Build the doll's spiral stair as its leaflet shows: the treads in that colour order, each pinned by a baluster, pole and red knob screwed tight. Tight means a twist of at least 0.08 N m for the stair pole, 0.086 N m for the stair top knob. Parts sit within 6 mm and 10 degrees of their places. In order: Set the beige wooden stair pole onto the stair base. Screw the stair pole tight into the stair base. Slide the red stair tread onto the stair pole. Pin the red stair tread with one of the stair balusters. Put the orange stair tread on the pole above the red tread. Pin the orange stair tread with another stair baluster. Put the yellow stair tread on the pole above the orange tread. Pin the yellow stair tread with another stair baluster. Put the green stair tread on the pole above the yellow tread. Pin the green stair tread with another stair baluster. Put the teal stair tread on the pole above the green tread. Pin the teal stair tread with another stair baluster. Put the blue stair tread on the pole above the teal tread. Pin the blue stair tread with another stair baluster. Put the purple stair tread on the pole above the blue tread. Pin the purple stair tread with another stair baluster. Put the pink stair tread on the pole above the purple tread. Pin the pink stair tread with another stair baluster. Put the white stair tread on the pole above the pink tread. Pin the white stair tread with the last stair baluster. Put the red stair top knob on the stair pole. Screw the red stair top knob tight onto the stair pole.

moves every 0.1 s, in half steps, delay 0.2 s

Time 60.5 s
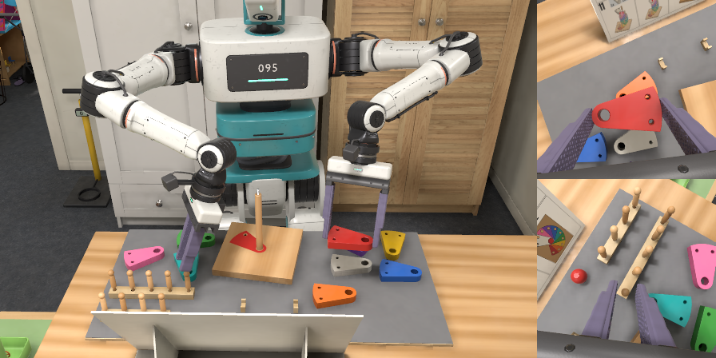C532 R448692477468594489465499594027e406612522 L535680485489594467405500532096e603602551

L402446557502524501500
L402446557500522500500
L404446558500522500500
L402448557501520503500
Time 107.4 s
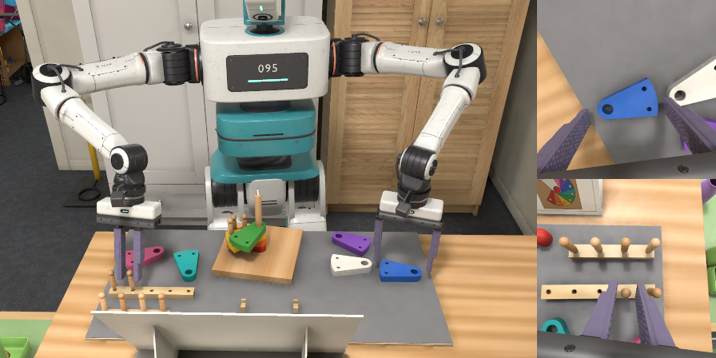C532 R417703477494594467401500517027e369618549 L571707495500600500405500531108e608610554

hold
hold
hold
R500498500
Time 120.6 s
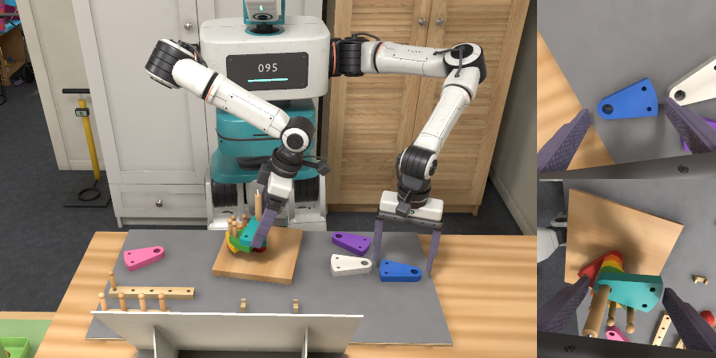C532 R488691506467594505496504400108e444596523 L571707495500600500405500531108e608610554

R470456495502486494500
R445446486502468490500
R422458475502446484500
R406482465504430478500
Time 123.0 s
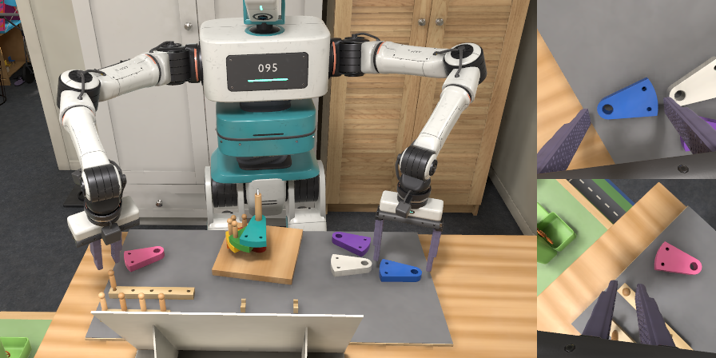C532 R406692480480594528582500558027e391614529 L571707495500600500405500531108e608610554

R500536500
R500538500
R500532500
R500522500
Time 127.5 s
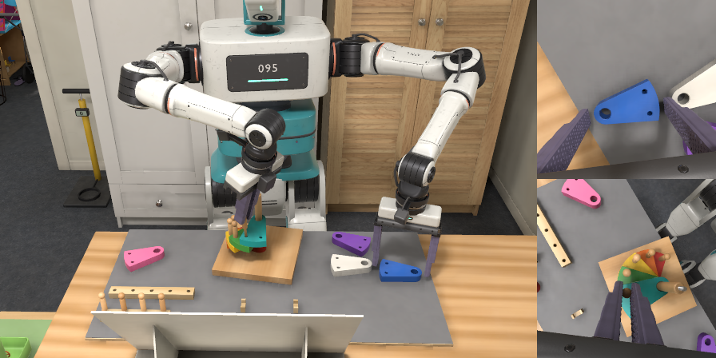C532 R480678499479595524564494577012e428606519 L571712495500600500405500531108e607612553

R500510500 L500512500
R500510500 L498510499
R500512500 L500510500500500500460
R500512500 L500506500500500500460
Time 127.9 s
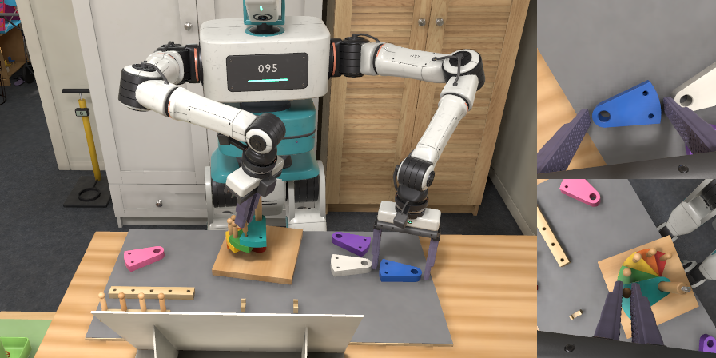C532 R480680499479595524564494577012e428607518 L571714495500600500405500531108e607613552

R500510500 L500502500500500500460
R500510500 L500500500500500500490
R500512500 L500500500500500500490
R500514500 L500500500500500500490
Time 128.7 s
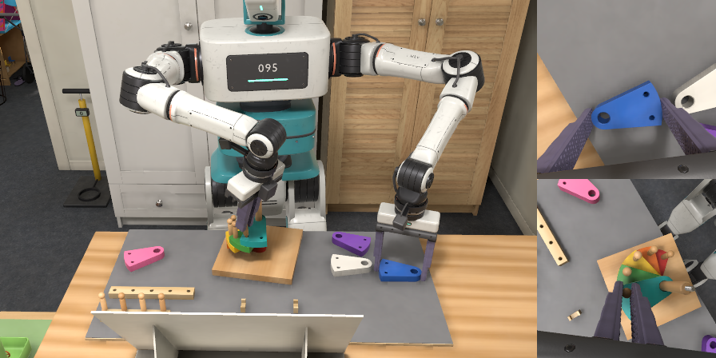C532 R480682499480595524564494577012e429609518 L571715495500600500405500531096e607614552

hold
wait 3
R497504501
R497506501
hold
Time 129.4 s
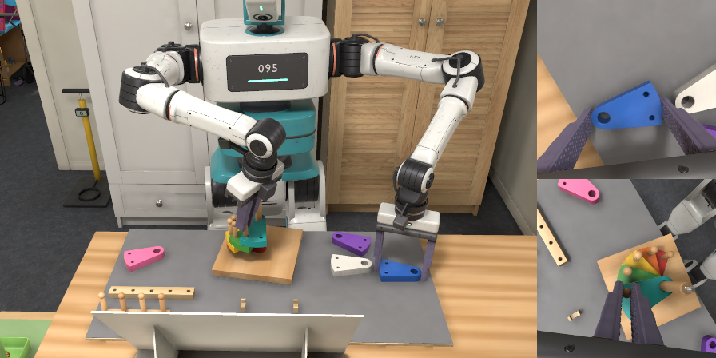C532 R480682499480595524564494577012e428608518 L571715495500600500405500531096e607614552

R498508499
R500510500
R503510499
hold
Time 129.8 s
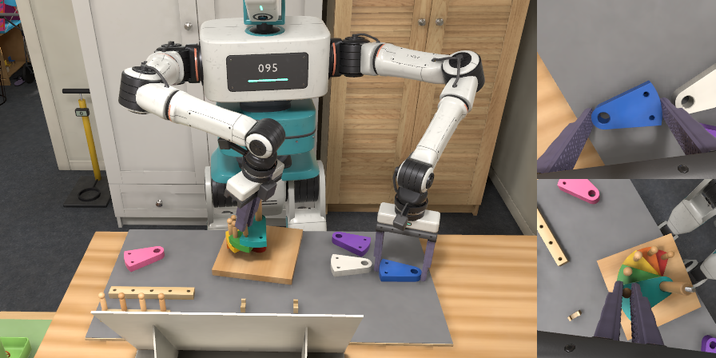C532 R480682499480595524564494577012e428609518 L571715495500600500405500531096e607614552

R500510500
hold
hold
hold
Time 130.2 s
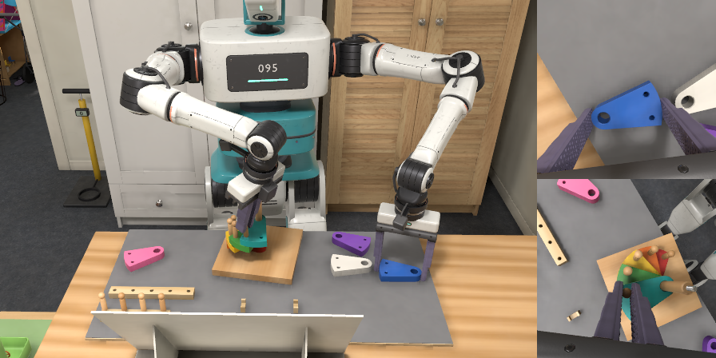C532 R480683499479595524564494577012e429609518 L571715495500600500405500531096e607614552

hold
R498504499500500500515
hold
R500502500
hold
R499498502
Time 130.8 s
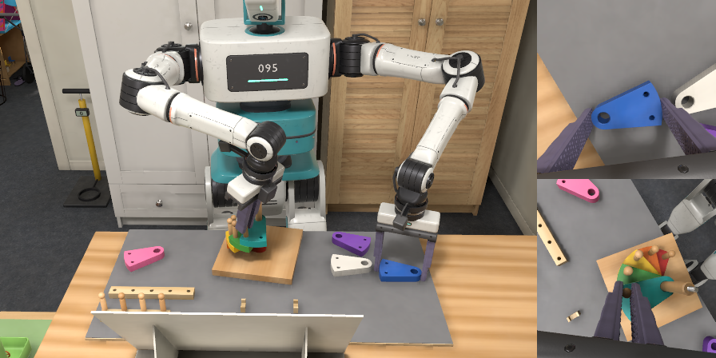C532 R480684499480595525564494577017e429609518 L571715495500600500405500531096e607614552

R493484506500498500500
R486466510
R466454511500494500500
R442450506499488502500
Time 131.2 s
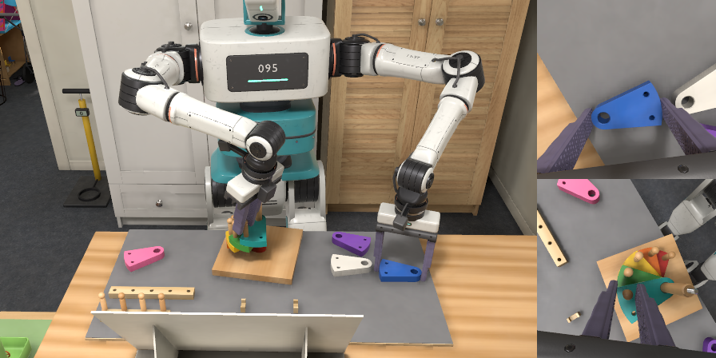C532 R480683500479595524563494577027e428609518 L571715495500600500405500531096e607614552

R419472493499482502500
R400504478501478503500
R397532455500474504500
R404546437499470504500
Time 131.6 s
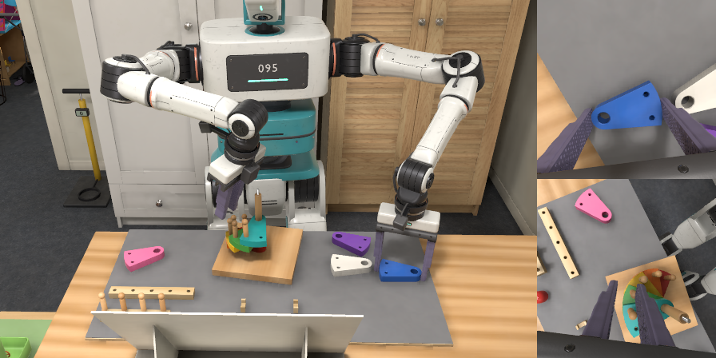C532 R468674500477595521556495582027e417603521 L571715495500600500405500531096e607614552

R420548417499468504500
R437546400496468505500
R452544393496470505500
R466540391497474503500
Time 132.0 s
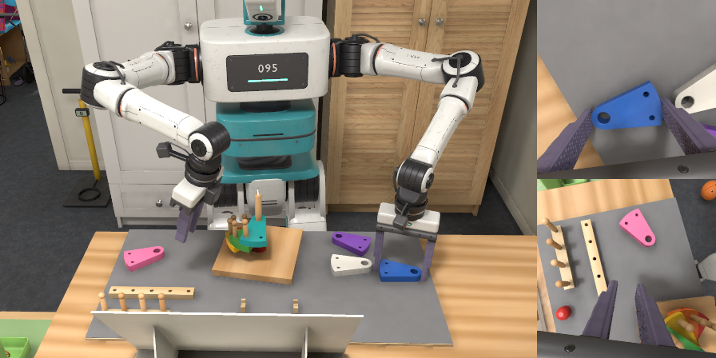C532 R447682487471594515537496593027e407608522 L571715495500600500405500531096e607614552

R478532411495480502500
R487522438496488500500
R495510466496494500500
R500502487
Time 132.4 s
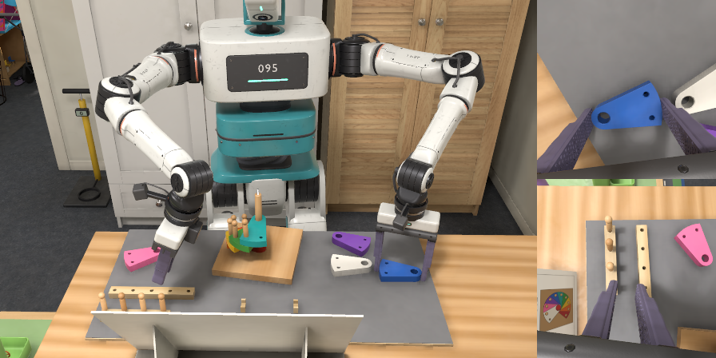C532 R438691465466594508519498598027e416615519 L571715495500600500405500532096e607614552

hold
hold
R500500500500500500500
hold
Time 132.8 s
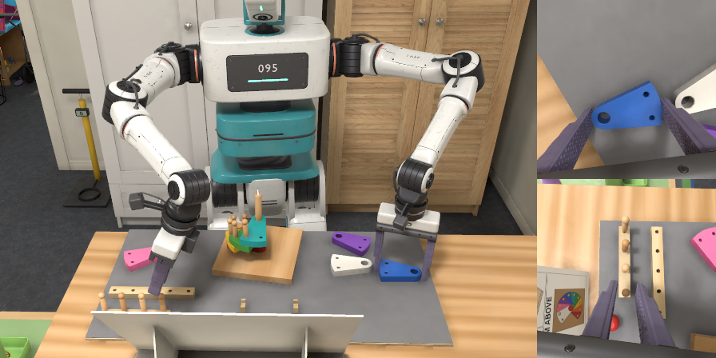C532 R437693461466594506516500599027e418616518 L571715495500600500405500531096e607614552

L500494500
L500476500500498500500
L496452500500494500500
L485424501500486500500
L471408504500474500500
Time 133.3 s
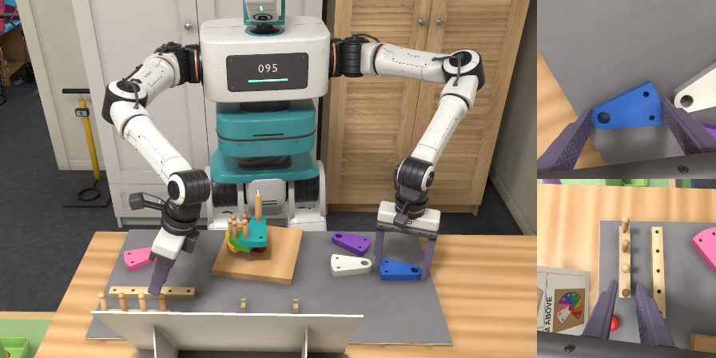C532 R437693461466594506516500599027e418616518 L571713495500600500405500531096e607613553

L449406506502458501500
L428416510503446499500e469448486
L410432511501434498500e457448478
L399444514500424500500e448454472
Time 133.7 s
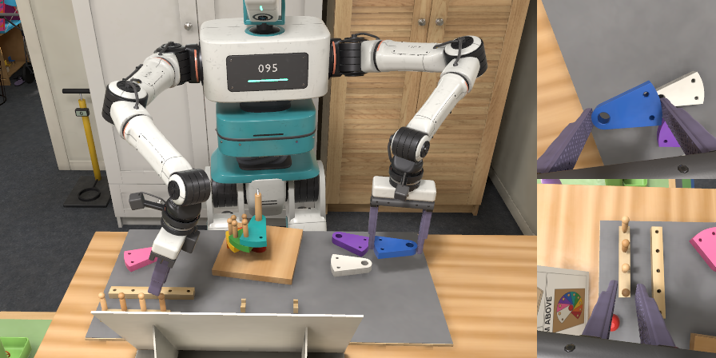C532 R437692461466594506516500599027e418616518 L564694496499600499401499511096e607605554

L395452512500416500500e440456471
L395454512500412500500e433454473
L395454512499412502500e430454476
L394454514499412502500e426456481
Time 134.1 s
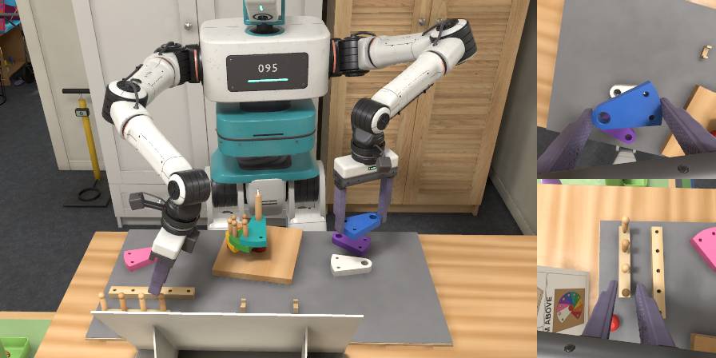C532 R437693461466594506516500599027e418617518 L543681499501600500410500456096e595594548

L394456514501412503500e418458485
L393456511501416503500
L393454513500420500500
L397458513500428500500
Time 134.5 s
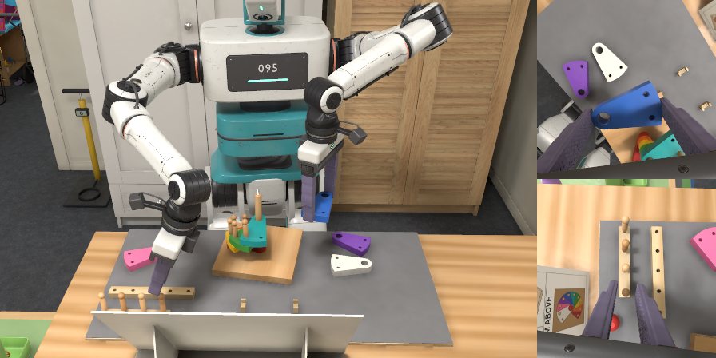C532 R437693461466594506516500599027e418616518 L519671502500600500458500409096e578583544

L408470513499444502500
L426488509499460502500
L453508506499474502500
L478518502500486500500
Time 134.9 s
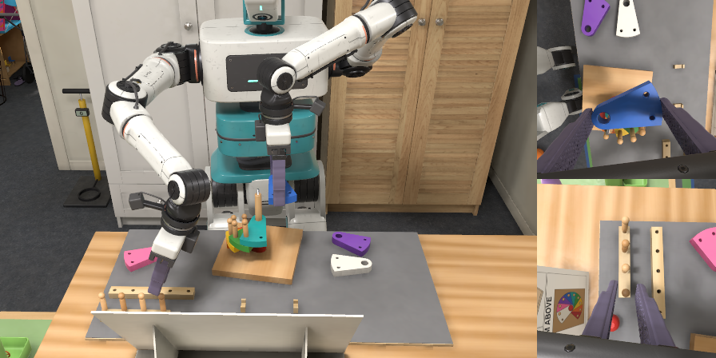C532 R437693461466594506516500599027e418616518 L497662505500600500510500401096e558577544

L491512501
L498504499
hold
hold
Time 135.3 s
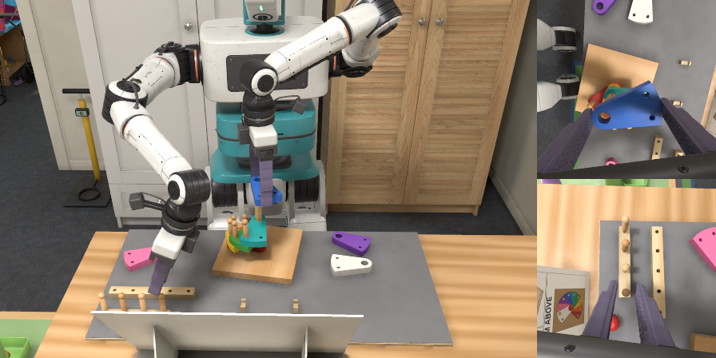C532 R437693461466594506516500599027e418616518 L490664506500600500523500403096e552577543

hold
R502512501 L499510502
R504524501 L497522501
R504534501 L498528499
R502538501 L501528498
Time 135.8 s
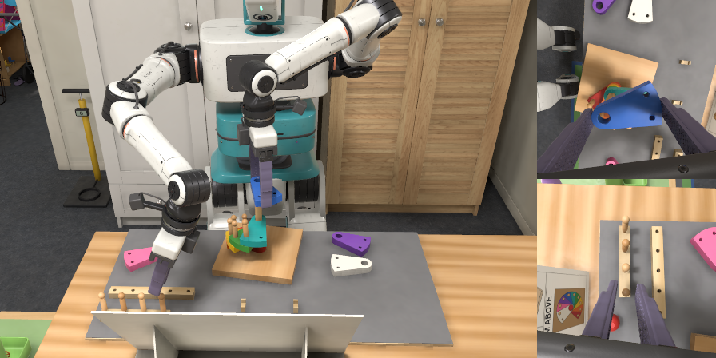C532 R437693461466594506516500599027e419617518 L490665506500600500523500403096e552577543

R502534501 L500534500
R500526500 L499542502
R498518499 L500556500
R500512500500500500473 L500564500
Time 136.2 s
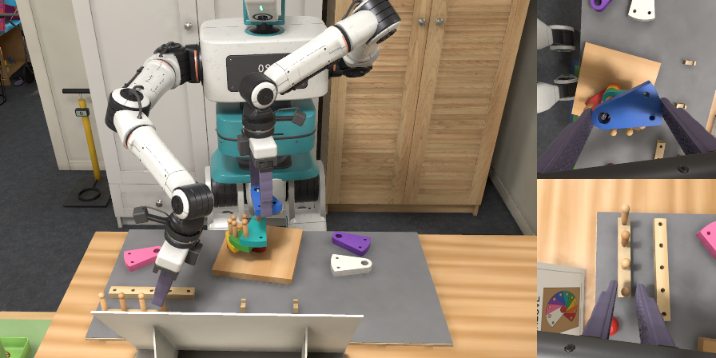C532 R438701461466594506516500599027e420621518 L490672506500600501523501403096e551580541

L500554500501500496500
L500540500503500491500
L500520500
L500506500
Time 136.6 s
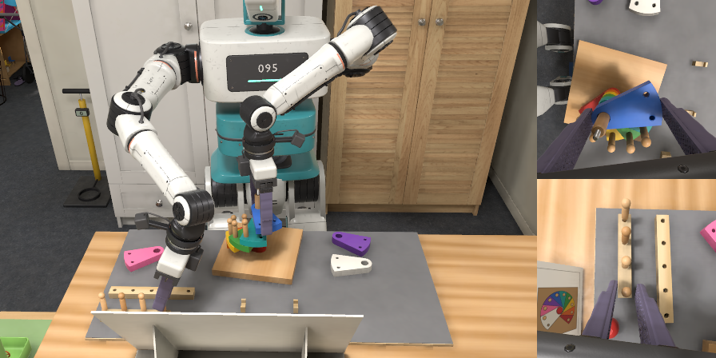C532 R438704461466594506516500599027e420622518 L490685506501600501523501403096e548585538

hold
L500500500500500500500
hold
hold
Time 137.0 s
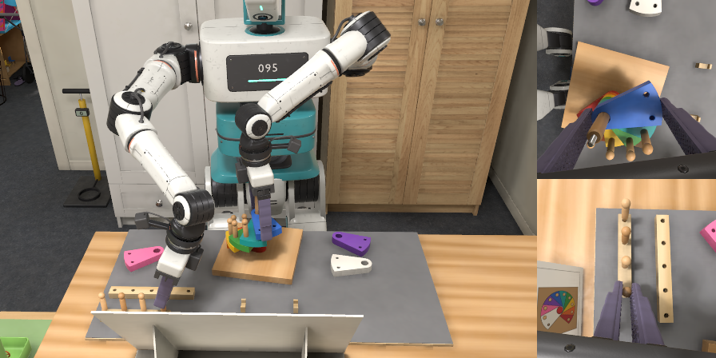C532 R438704461466594506516500599012e420622518 L490687506504600502523501403096e546587537

L500500500500500500512
hold
hold
hold
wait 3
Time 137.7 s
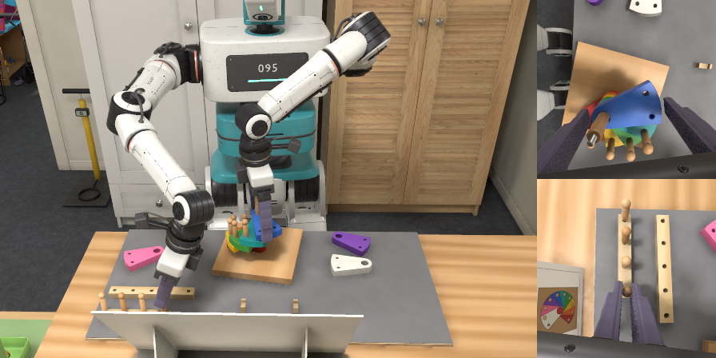C532 R438704461466594506516500599012e420622518 L490687506504600502523501403108e546587537

hold
R500492500 L506490500500502500500
R500476500 L516474502500506500500
R504458501 L538470501500522500500
R512448509e497464503 L563484496500548500500
R530442522 L581506490501570503500
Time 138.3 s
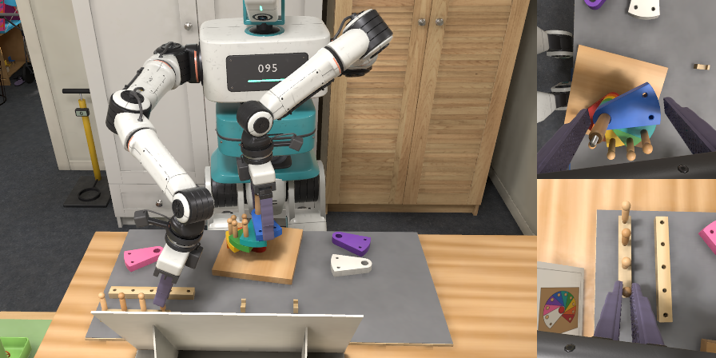C532 R438701461466594506516500599012e420621518 L491685506504600502521501402108e548586538

R557438541 L587524485501586503500
R578438555 L583534488501596503500
R585442564 L577538494501598503500
R588446567 L573540506500598500500
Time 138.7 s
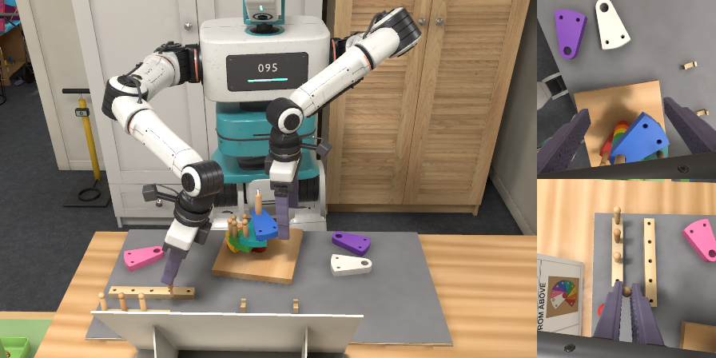C532 R445689466466594505516500599012e419613518 L508685504504600500471501404108e564587538

R589448565 L570540518500598500500
R591448566 L568540530502598501500
R591450566e558456511 L566540542504598501500e567522527
R586456562e561454514 L564540552504596501500
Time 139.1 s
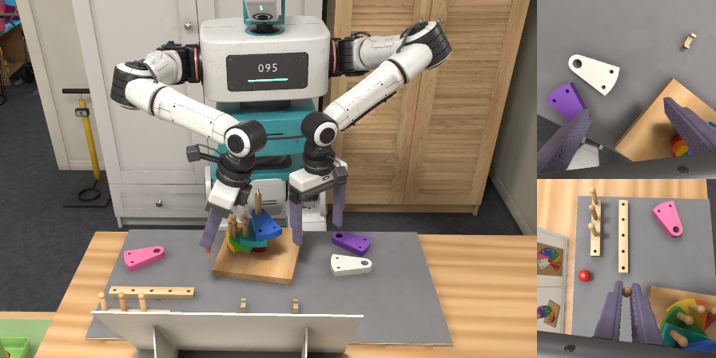C532 R464676480466594505516500599012e426605519 L524694505502600498413501450108e582594540

R578468555e555470514 L561540559502592501500e570532537
R559488541e545478512 L553538558502576501500e565542537
R536510524e529486509 L541528545503554499500e550538531
R517518513 L526516529501532498500e529528519
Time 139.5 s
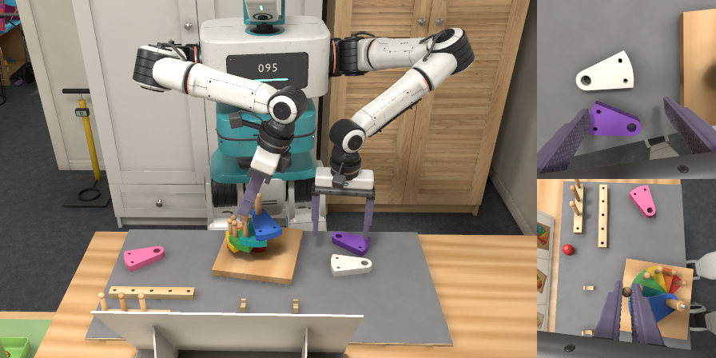C532 R483667494466594505516500599012e438597521 L539703516500600499402500522108e597600547

L510508512e512510509
R500504500
L500500500502500501500
hold
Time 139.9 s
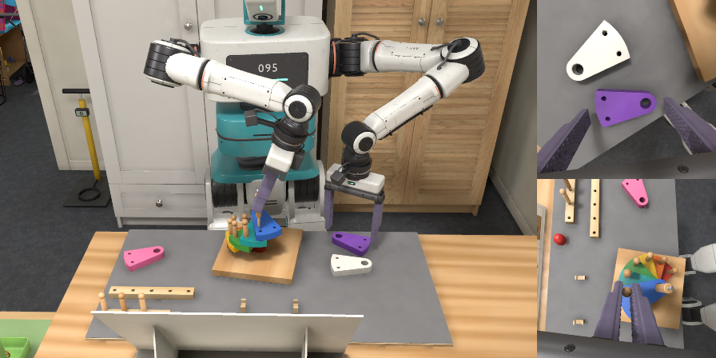C532 R488669497466594506516500599012e443596522 L545707523500600500412500547108e605606552

hold
hold
R500502500501500498500 L499502497
R501506498503500497500 L499506497
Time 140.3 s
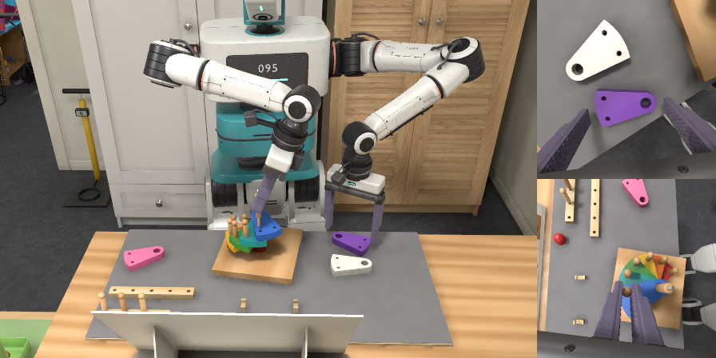C532 R488669497466594506516500599012e443596522 L545707523500600500412500548108e605606552

R501510498506500496500 L501510498
R501512498508500496500 L500510500
R501510498505500498500 L500510500
R500510500503500499500 L500510500
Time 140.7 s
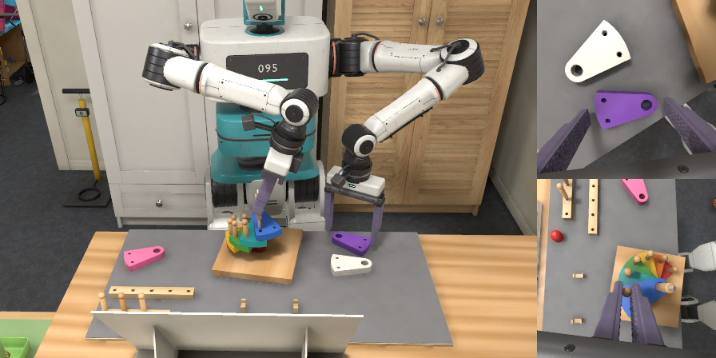C532 R488670497468594509516496599012e442597522 L545709522500600501412500547108e605607552

R500512500 L500512500
R500512500 L500512500
R500512500 L500510500
R500512500 L500510500
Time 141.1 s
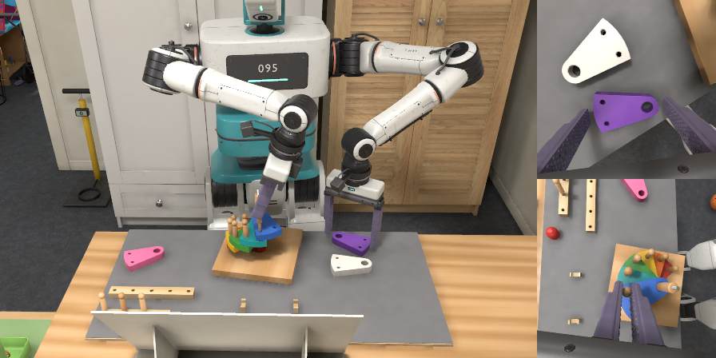C532 R488673497469594511516494599012e442599521 L545711523500600501412500547108e604608551

R500512500 L500510500
R500510500 L500510500
R500510500 L500512500
R500512500 L500510500500500500460e501514498
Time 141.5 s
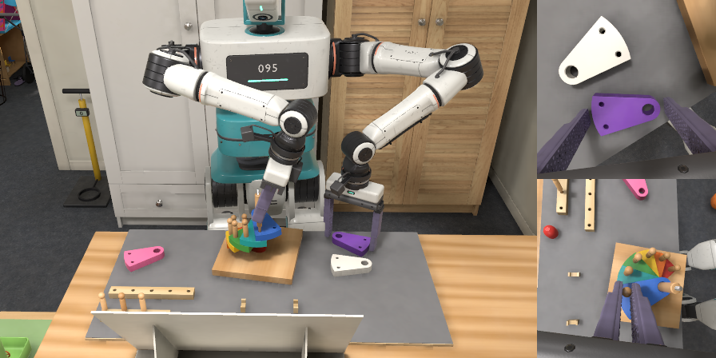C532 R488675497469594511516494598012e442600521 L545713523500600501412500547108e604609550

R500512500 L500506500498502499460e506512502
R500512500 L500502500498500499460
R500514500 L500500500500500500500
R500514500 L501500498502500501490
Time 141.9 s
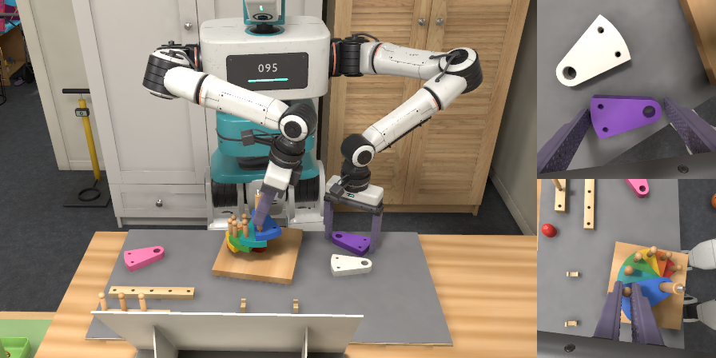C532 R489678497469594511516494598012e442601520 L545715523500600500412500548106e604612550

R500514500 L501500498502500501490
L500500500500500500490
hold
hold
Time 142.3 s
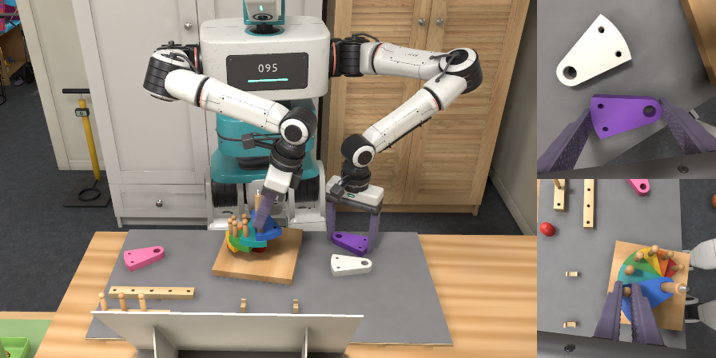C532 R489679497469594511516494599012e442602520 L545715522500600500412500548096e604612550

hold
hold
R500500500
hold
hold
hold
R500500500500500500515
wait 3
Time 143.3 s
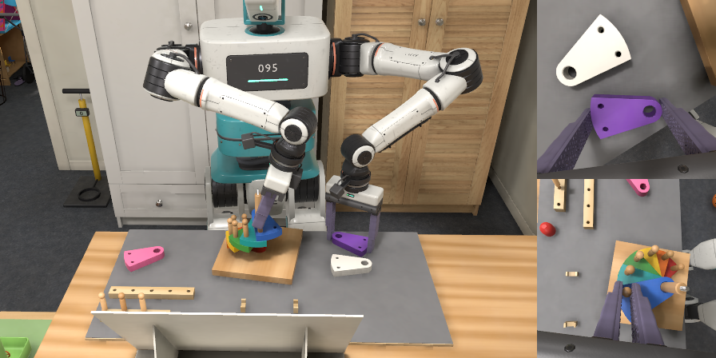C532 R489679497469594511516494599012e442602520 L545715522500600500412500548096e604612550

hold
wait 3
R498498499 L500496500
R491484501 L500478500
R480466501 L500456500
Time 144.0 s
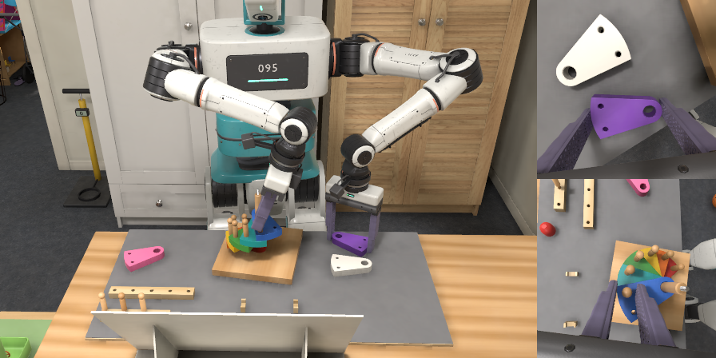C532 R489679497469594511516494599027e442602520 L545715522500600500412500548096e604612550

R462444499500496500500 L498426499500502500500
R441432491500494500500 L494400498
R424452476500492500500 L479388494500502500500e491444512
R414482462499490502500 L459390489501506498500
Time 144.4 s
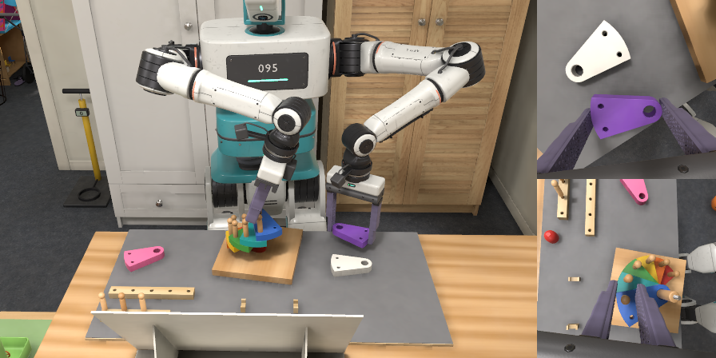C532 R484672497469594510515494599027e437598521 L545706522500600500412500548096e606607553

R409518447499490504500 L436402483503508499500
R408542438497488503500 L418416478502510501500
R410556437497486501500 L403432473500510500500
R412558437497486501500 L393442471500510500500
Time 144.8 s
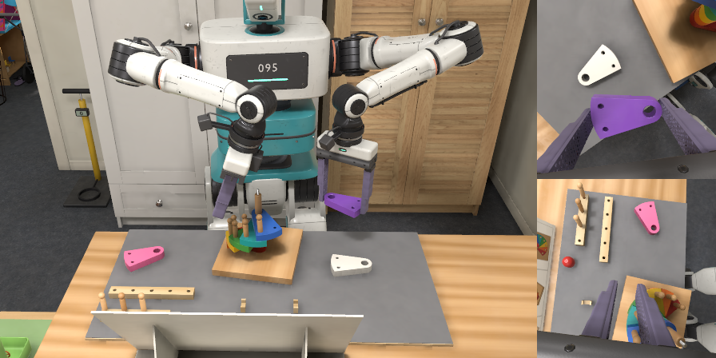C532 R466667489468594507508496600027e423596522 L536682520500600500414500552096e601596552

R413558436496488500500 L392448470500512500500e402472459
R414558434495488502500e468526501 L393452471499512502500e403476468
R418554440497488503500 L401460474499508502500
R425550444497490501500 L417474477499506502500
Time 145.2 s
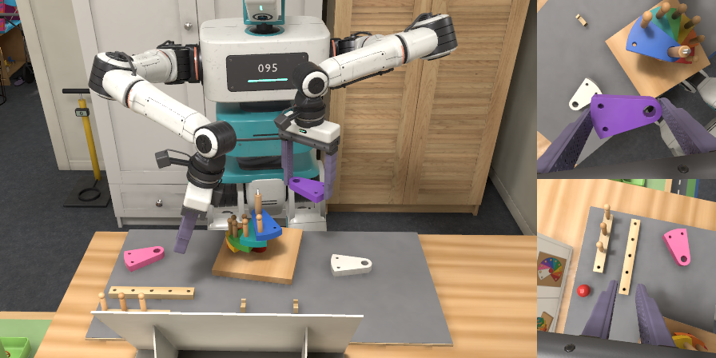C532 R446680475467594502498497600027e412603522 L514668514501600501419500559096e581589543

R442540455496494500500 L444500484
R462526471497496501500 L469516491497502501500
R484510486 L489516496
R498502495
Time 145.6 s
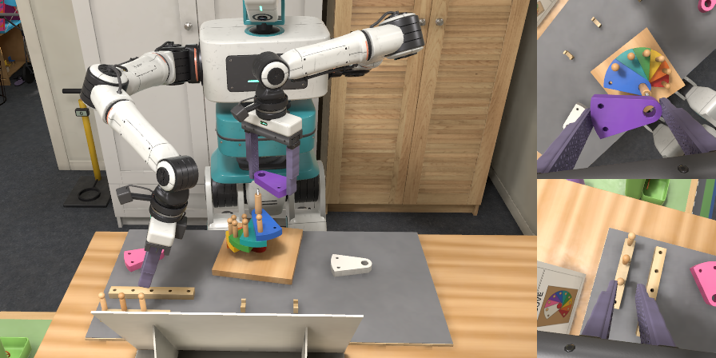C532 R429691463466594498491499600027e408609522 L495662509500600501422500563096e564588538

R500500500498500499500 L500500500
hold
R500498500
hold
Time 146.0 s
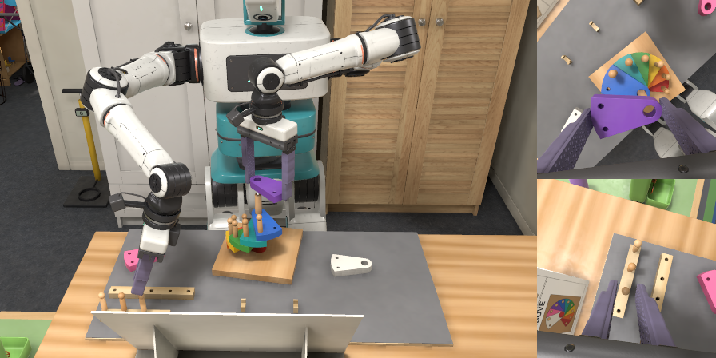C532 R427693461466594497490499600027e407610522 L494665509500600500422500563096e563589537

hold
hold
R503500499
hold
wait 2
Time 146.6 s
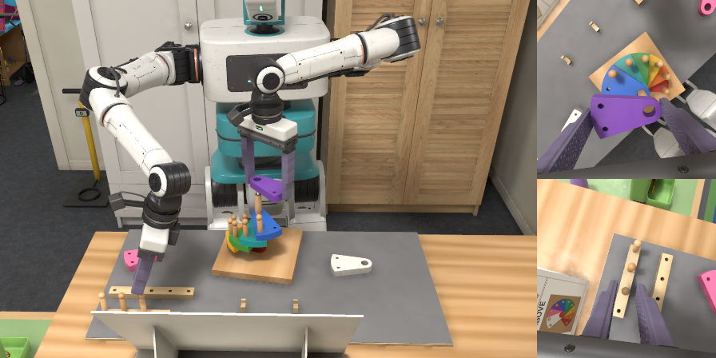C532 R427692461466594497490500600027e407610522 L494664509500600500422500563096e563589537

R499510502 L499510497500502500500
R499522504 L500520496
R497534501 L499524497
R498540499 L500526500
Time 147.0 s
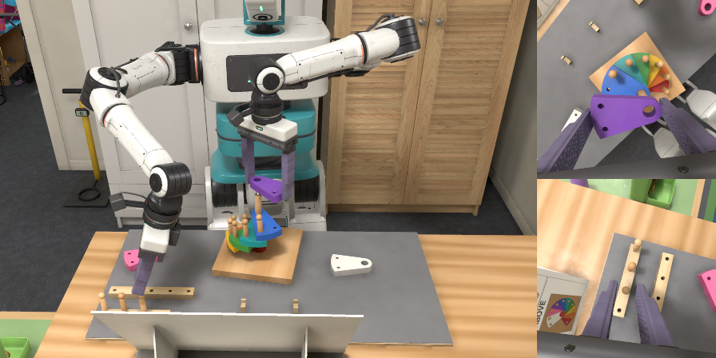C532 R428693461466594497490500600027e408611522 L494665509500600500423500564096e563589537

R500534500 L500528500
R500526500 L501532498
R500518500 L498542499
R500512500500500500473 L498550499500500500500
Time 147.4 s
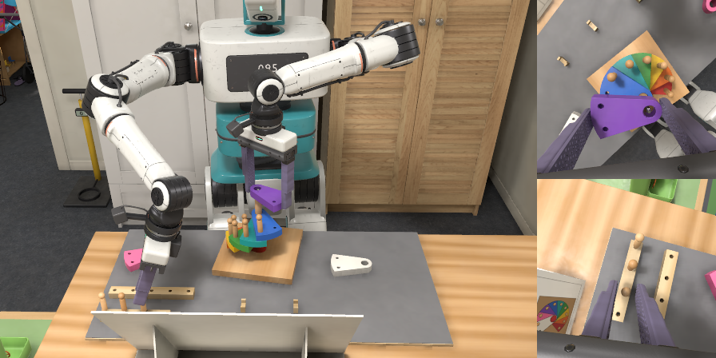C532 R427701461466594497490500600027e408614521 L494671508500600500423500564096e563592535

R500506500 L500544500505500498500
L500534500510500495500
L498518499
L498506499501500498500
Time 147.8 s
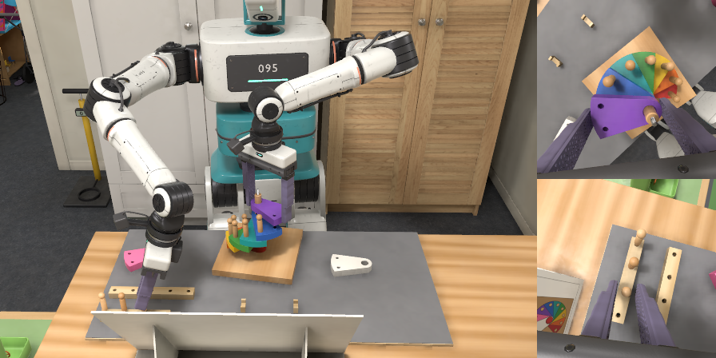C532 R427704461466594497490500600027e408616521 L494681508501600502423499564096e561597533

hold
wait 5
R498502499
hold
hold
